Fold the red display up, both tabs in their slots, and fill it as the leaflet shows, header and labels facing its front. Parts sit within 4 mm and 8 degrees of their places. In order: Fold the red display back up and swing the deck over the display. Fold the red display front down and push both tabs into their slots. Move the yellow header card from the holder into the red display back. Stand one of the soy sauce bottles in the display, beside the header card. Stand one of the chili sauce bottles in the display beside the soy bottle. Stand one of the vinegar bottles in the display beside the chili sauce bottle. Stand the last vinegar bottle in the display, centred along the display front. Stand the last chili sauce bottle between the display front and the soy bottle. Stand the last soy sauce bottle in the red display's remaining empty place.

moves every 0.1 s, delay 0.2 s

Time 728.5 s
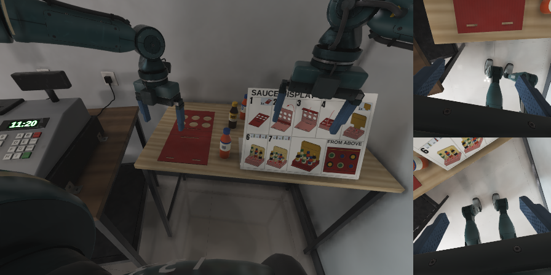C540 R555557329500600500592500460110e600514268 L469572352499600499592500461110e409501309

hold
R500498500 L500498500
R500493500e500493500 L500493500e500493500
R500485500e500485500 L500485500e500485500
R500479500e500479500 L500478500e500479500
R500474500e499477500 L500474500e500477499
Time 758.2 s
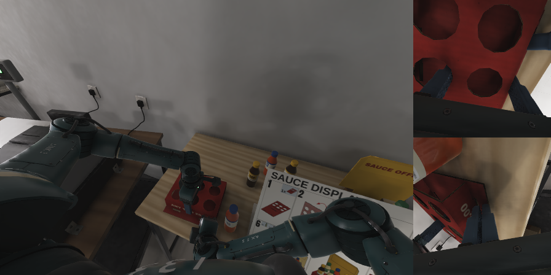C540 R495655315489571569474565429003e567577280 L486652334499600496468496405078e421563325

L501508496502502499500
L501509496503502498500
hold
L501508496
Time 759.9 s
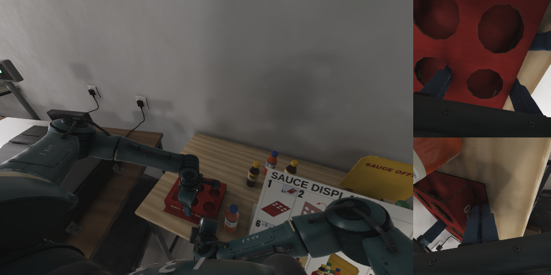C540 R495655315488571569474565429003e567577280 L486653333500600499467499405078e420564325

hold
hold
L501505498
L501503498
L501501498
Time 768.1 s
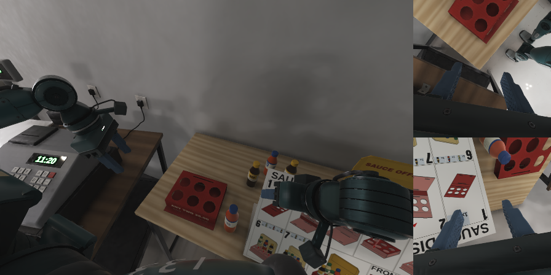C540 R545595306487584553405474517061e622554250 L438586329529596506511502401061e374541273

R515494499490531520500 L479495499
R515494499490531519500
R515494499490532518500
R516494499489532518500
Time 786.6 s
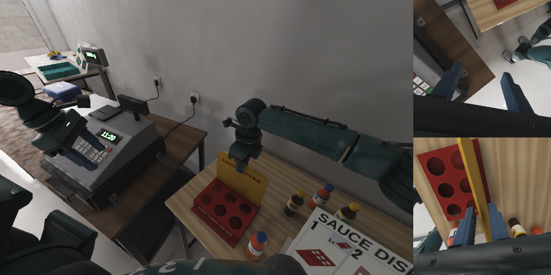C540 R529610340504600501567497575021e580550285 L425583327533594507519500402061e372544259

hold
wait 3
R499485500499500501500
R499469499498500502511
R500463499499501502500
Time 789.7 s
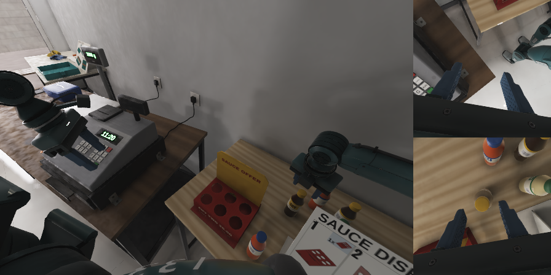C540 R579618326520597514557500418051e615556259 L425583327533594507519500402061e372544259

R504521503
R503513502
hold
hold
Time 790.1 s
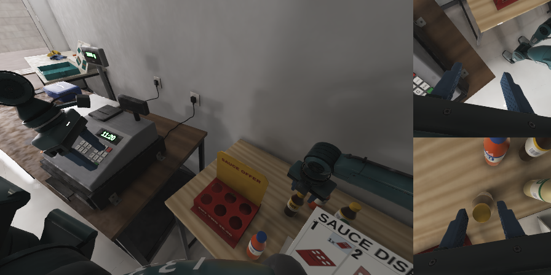C540 R580628326520597514559500419046e614560259 L425583327533594507519500402061e372544259

R500499500500500500493
hold
R500500500500500500493
hold
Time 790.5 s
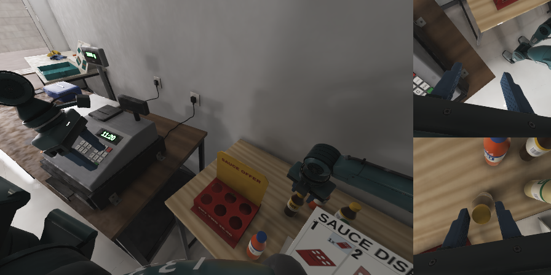C540 R580628326520597514559500419039e614561258 L425583327533594507519500402061e372544259

R500500500500500500493
R500500500
R500500500500500500493
hold
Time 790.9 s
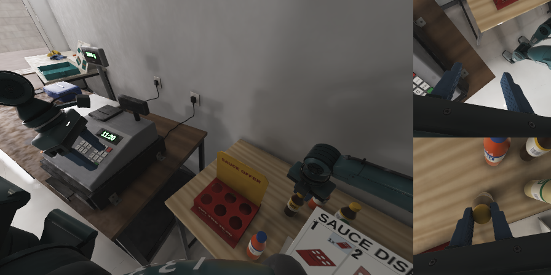C540 R580628326520597514559500419026e614561258 L425583327533594507519500402061e372544259

hold
hold
R500487500500500500493
R500472500500500500504e504486500
R499461500e505481500
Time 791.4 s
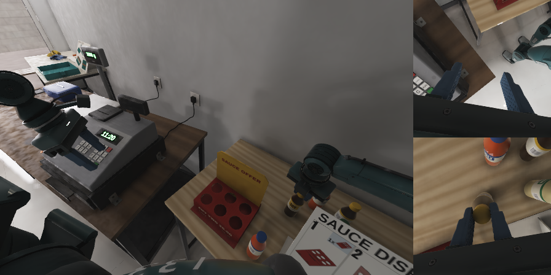C540 R580628326520597514559500419025e614561258 L425583327533594507519500402061e372544259

R494460497500499500500e504480501
R479467491500497500500
R463477484500495500500
R452489479500493500500
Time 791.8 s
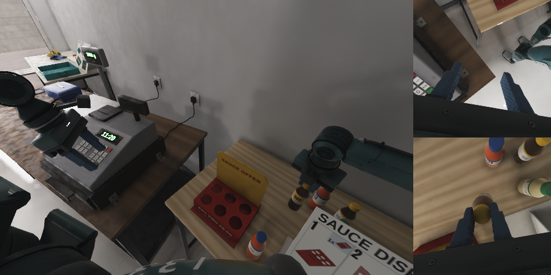C540 R579613326520597515560500420024e615554259 L425583327533594507519500402061e372544259

R447497478500492500500
R444501483500492500500
R444501493500492500500e470502528
R448500511499491500500e464499531
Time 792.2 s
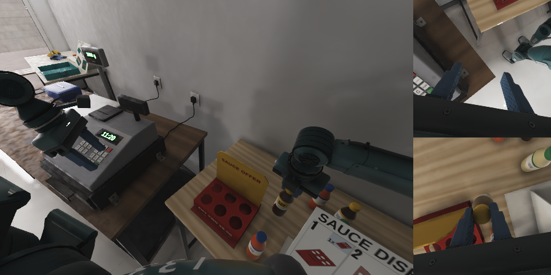C540 R561609318519597517567500425025e612553263 L425583327533594507519500402061e372544259

R455501525500492500500e463500528
R470511523e472505518
R485519513500500500500
R496515505500502500500
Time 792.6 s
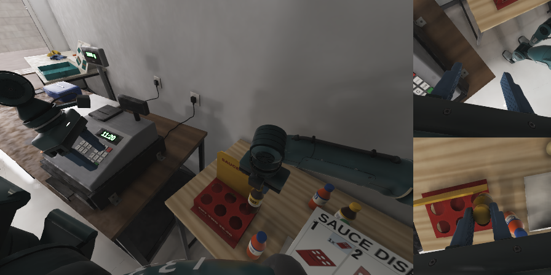C540 R538609322517597519576500434025e597554275 L425583327533594507519500402061e372544259

hold
hold
hold
hold
hold
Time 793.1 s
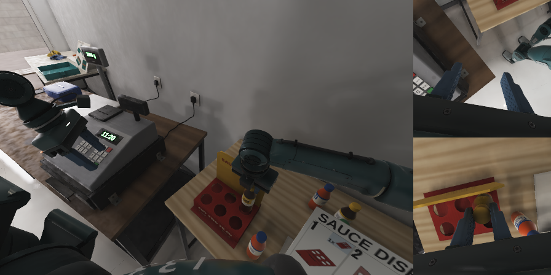C540 R535614324517597518574499433025e592557278 L425583327533594507519500402061e372544259

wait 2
R500504500
R500509500
R500513500
R500515500
R500518499
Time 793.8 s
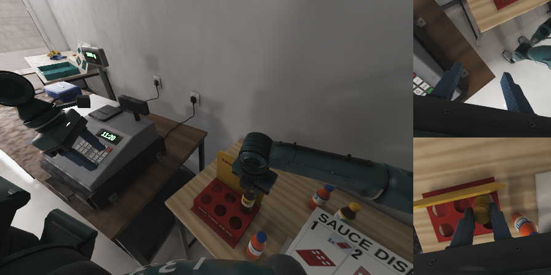C540 R535617325517597518574500433025e592558278 L425583327533594507519500402061e372544259

R500520500
R500519500
R500515500
R500508500
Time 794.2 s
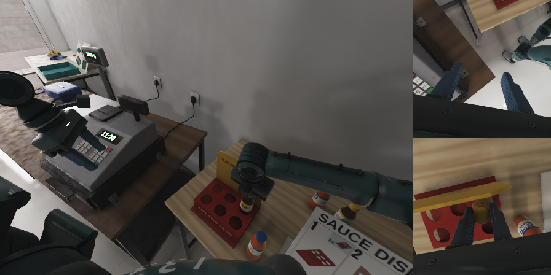C540 R535625324517597518574499433025e592562277 L425583327533594507519500402061e372544259

hold
hold
R500501499500500501527
hold
hold
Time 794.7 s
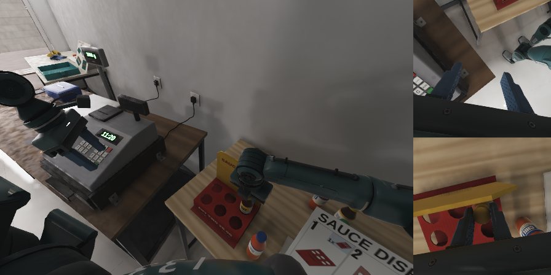C540 R535628325517597519574500433025e591564277 L425583327533594507519500402061e372544259

hold
hold
hold
hold
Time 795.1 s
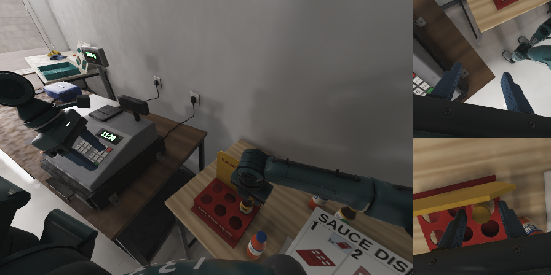C540 R535628324516597519574500433052e592564276 L425583327533594507519500402061e372544259

hold
R497485498
R495469495e501483505
R495454495e502475506
R499447497500501500500e503472505
R509444500500505500500
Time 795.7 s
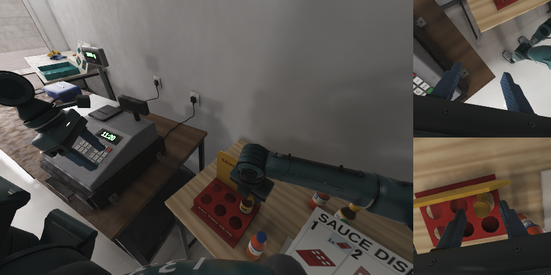C540 R534621323516597519574500433052e592561277 L425583327533594507519500402061e372544259

R521448502500512500500
R539465506499522500500
R554484508499530500500e523488486
R562496509500535500500e524486484
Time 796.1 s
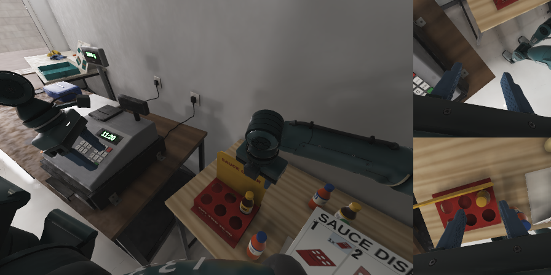C540 R537602323517597518571501430052e595550278 L425583327533594507519500402061e372544259

R562499509500536500500e522488484
R562500509500536500500 Le500498500
R562500509500535500500
R562500509500535500500
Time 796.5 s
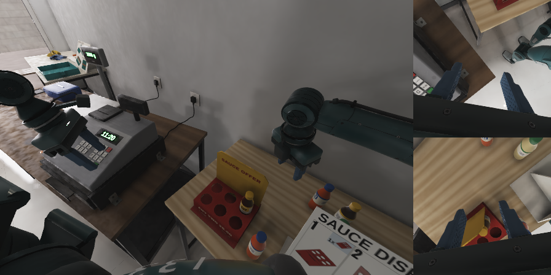C540 R562594327524597507527500404052e605544271 L425583327533594507519500402061e372544259

R561502509500535500500
R559505509500535500500
R555514509500532499500
R539533506500523499500
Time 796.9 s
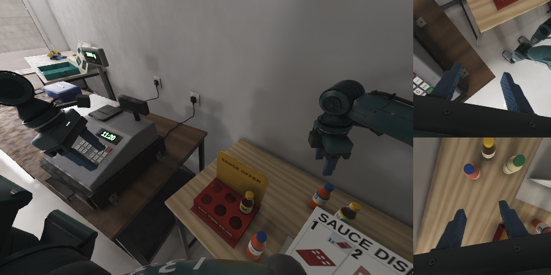C540 R588595331523597494476500403052e610544266 L425583327533594507519500402061e372544259

R521548504501512499500
R508549502501504500500
R501539501e496515501
R499523501
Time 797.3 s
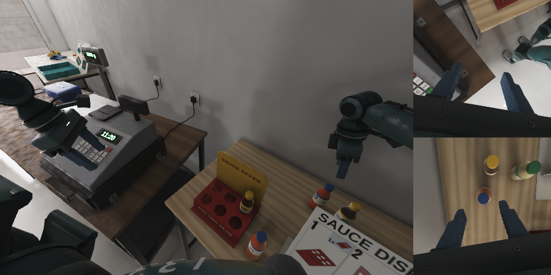C540 R605607333520597486444499417052e609550267 L425583327533594507519500402061e372544259

hold
R500501500
hold
R500501499
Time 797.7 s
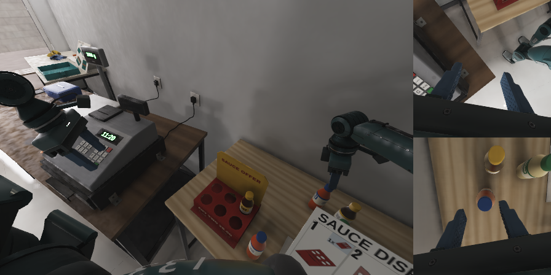C540 R606618333520597486443500418052e608555267 L425583327533594507519500402061e372544259

R499509498500501500500
R499519497500501500494
R501523496
R503521497
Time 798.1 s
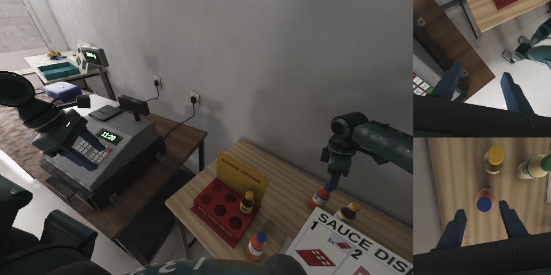C540 R606620333520597486443500418052e608556267 L425583327533594507519500402061e372544259

R503513498
hold
hold
R500499500500500500493
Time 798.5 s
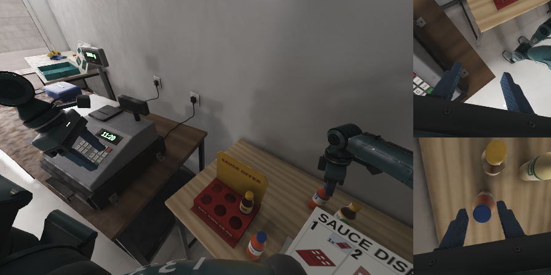C540 R606628331520597486443500418046e607560266 L425583327533594507519500402061e372544259

hold
R500500500500500500493
R500500500500500500493
R500500500500500500493
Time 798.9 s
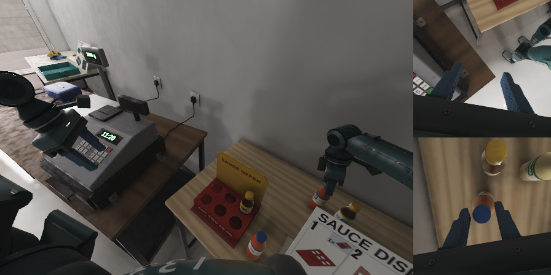C540 R606628331520597486443500418039e608560266 L425583327533594507519500402061e372544259

R500500500500500500493
R500500500500500500493
hold
hold
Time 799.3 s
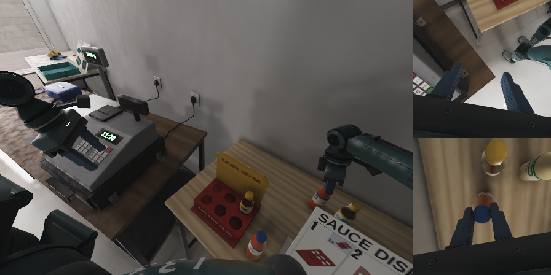C540 R607628331520597486443500418026e608560266 L425583327533594507519500402061e372544259

R500500500500500500493
R500500500500500500504
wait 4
R500484500
R500468500
R500456500
R500454500e506478499
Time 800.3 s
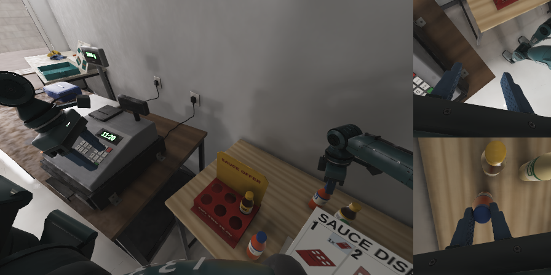C540 R606626331520597486443500418025e608559265 L425583327533594507519500402061e372544259

R500452500e505475500
R499453499e504476499
R497453499500499499500e502479500
R492453497500496499500e502478500
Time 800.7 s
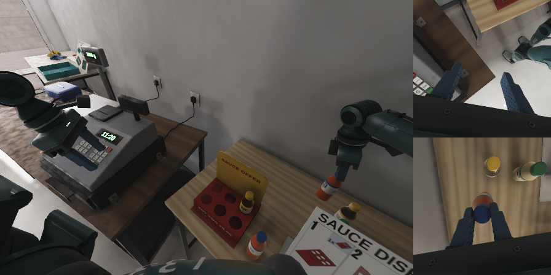C540 R607609332520597486443500418025e611550265 L425583327533594507519500402061e372544259

R476461493500489500500e502478499
R459471488500482500500e502472497
R446485483499476500500e501477497
R438496481499472500500e497489502
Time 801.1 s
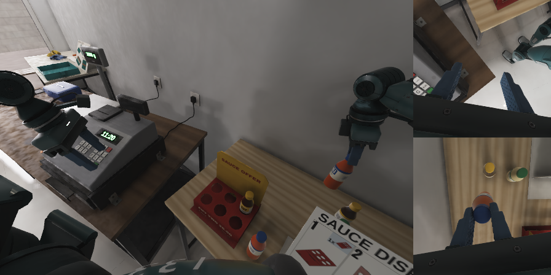C540 R602588330521597488449500414025e612541264 L425583327533594507519500402061e372544259

R435500481499470500500e492496508
R435501481499470500500e487487511
R435501482500471501500e483485514
R434501484500471501500
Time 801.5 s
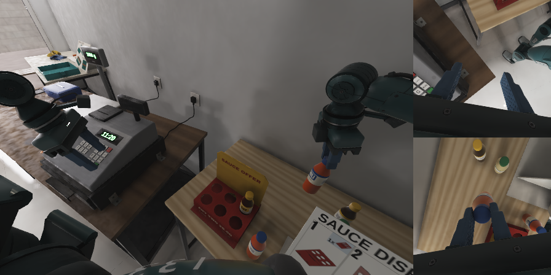C540 R578584323525597497485500401025e611534265 L425583327533594507519500402061e372544259

R434501493499468500500
R434500507499466500500
R440500526500466500500
R448502539501468500500e456501524
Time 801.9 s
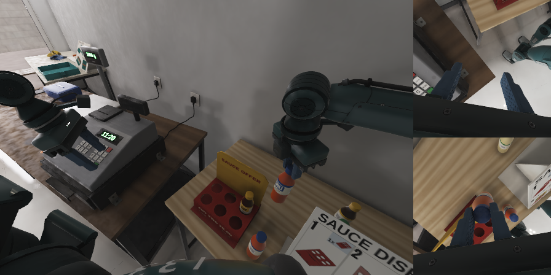C540 R550584317524597507529500404025e601530273 L425583327533594507519500402061e372544259

R459512541500473501500e461505519
R470523535500480501500e469513514
R483533522501488500500e482524509
R494537509501496500500 Le500502500
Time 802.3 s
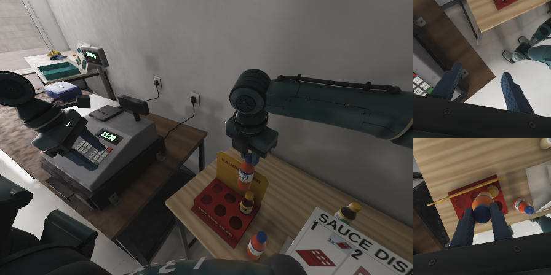C540 R528586330518597516569499427025e584531283 L425584327533594507519500402061e372544259

R500538502
R501538501
R501535501500502500500
R501533500e497515500
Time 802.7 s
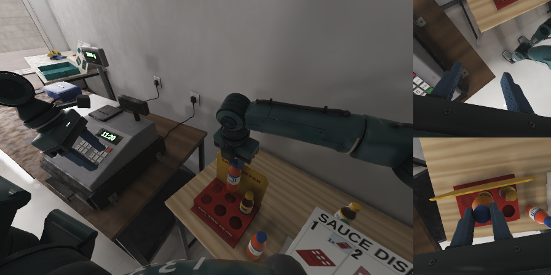C540 R523601335516597519576500435025e578541286 L425583327533594507519500402061e372544259

R500520500
hold
hold
hold
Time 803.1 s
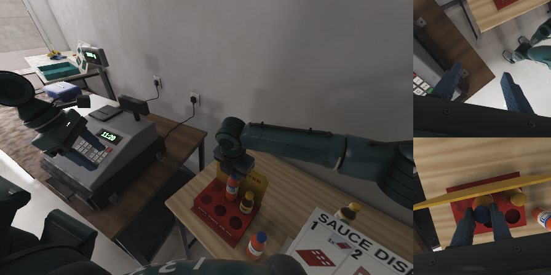C540 R523614336516597518575500434025e577548286 L425583327533594507519500402061e372544259

R500503498
R500508497
R500512498
R500515499
R500518500
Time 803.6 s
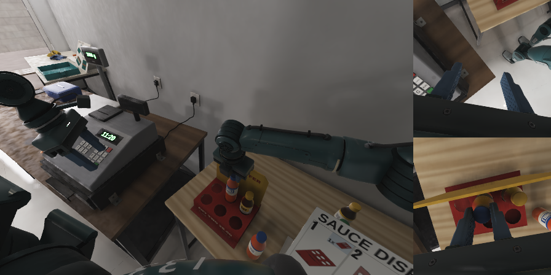C540 R523616335517597518575500434025e577549286 L425584327533594507519500402061e372544259

R500520500
R500517500
R500513500
R500507500
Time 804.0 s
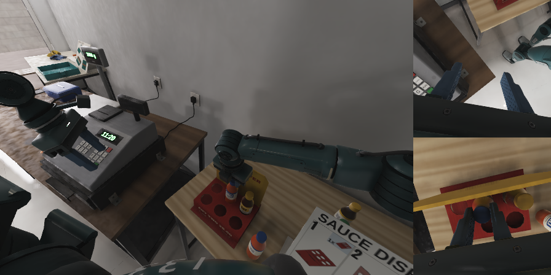C540 R523623335517597518575500434025e577553285 L425584327533594507519500402061e372544259

hold
hold
R500501500
R500502500
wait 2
R500503500500500500527
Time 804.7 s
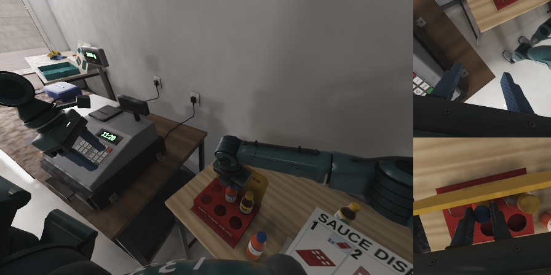C540 R523627335517597518575500434025e576555285 L425584327533594507519500402061e372544259

hold
hold
hold
hold
hold
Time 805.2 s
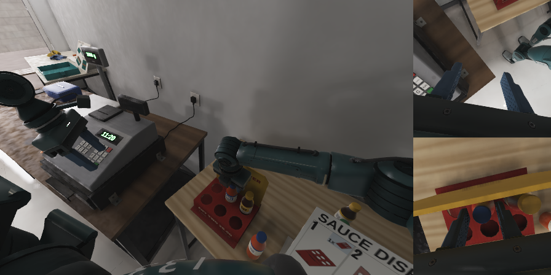C540 R523628335517597518575500434041e576556285 L425584327533594507519500402061e372544259

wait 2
R497484497e502490501
R495467495e504479502
R496450495e505473502
R499443496499498500500e508470500
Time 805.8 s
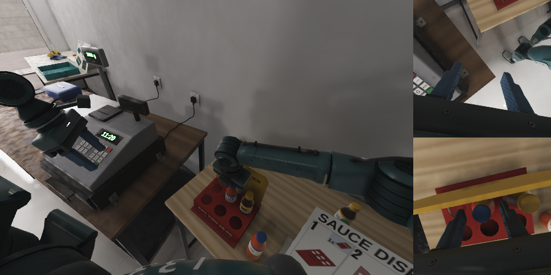C540 R523626334517597518575500434052e576554285 L425584327533594507519500402061e372544259

R508443495500490500500e518469496
R519451493500481500500e528473490
R529469490500471500500e541482482
R534488488499465500500e545493477
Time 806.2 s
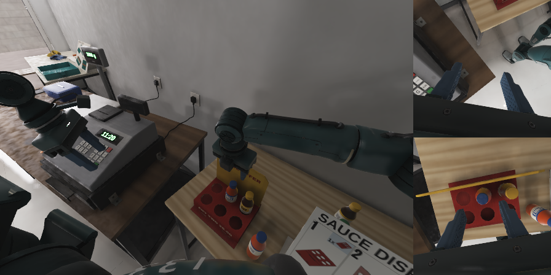C540 R523603332515597519579500438052e581542285 L425584327534594507519500402061e372544259

R536498487500462500500
R536500487500462500500
R536500486500462499500
R536500486500461499500
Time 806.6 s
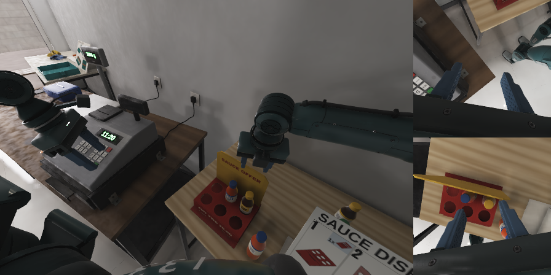C540 R536595328504597524598500481052e599537275 L425583327534594507519500402061e372544259

R536501486500461500500
R537501486499461500500e529501464
R536500485500462499500
R536499485500462499500
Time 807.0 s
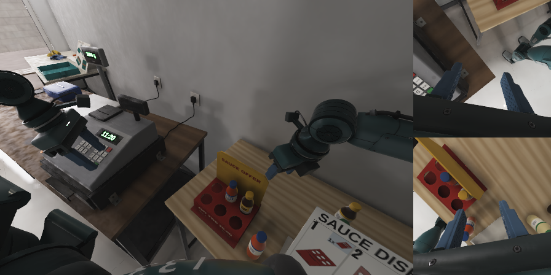C540 R552595322491597523593500536052e615540261 L425583327534594507519500402061e372544259

R537500485500461499500
R538501485500461499500
R538501485500461500500
R537500484500461500500e508501481
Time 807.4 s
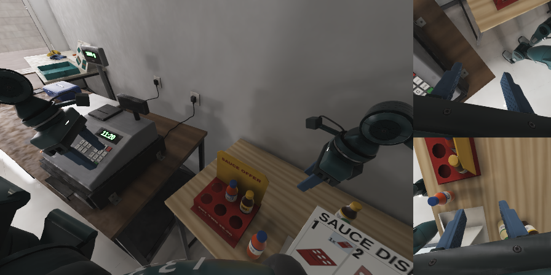C540 R567594316480597515560500580052e624540247 L425582327534594507519500402061e372544259

R538500484500461499500e506499485
R539501485501461499500e505499487
R539505485500461499500
R537511485500463499500
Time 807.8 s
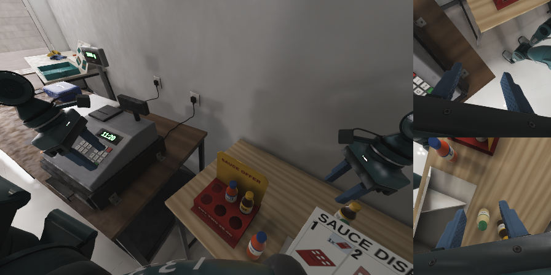C540 R583595309475597502508500600052e628542239 L425584327533594507519500402061e372544259

R529530488500471500500
R519548493500481500500
R509552497500490500500
R503542499e498513502
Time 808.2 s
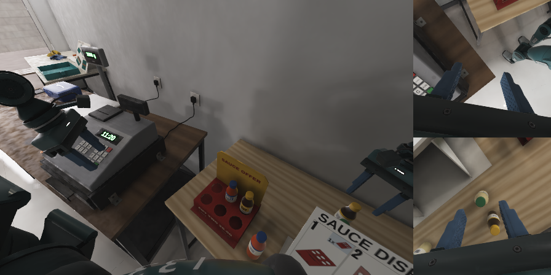C540 R598601303477597490459500591052e629545235 L425583327533594507519500402061e372544259

R500523500e499505501
R500508501
hold
hold
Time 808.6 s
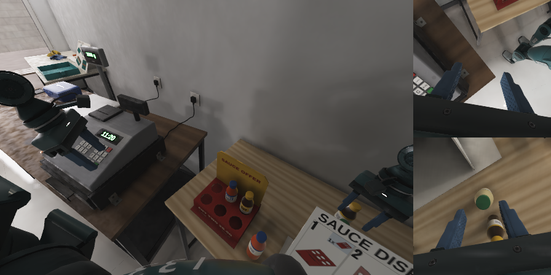C540 R601618302478597487451500587052e628551236 L425583327533594507519500402061e372544259

R498510499500502499500
R495520498500503500494
R494525497
R495521498
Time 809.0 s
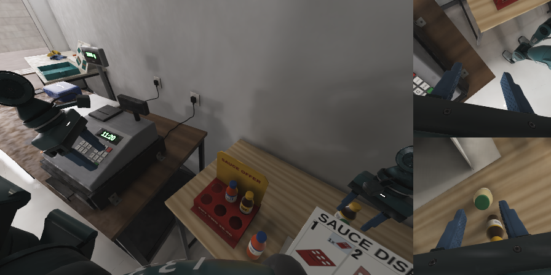C540 R601620302478597488452500588052e628551236 L425583327533594507519500402061e372544259

R497513499
R499505500
hold
R500500500500500500493
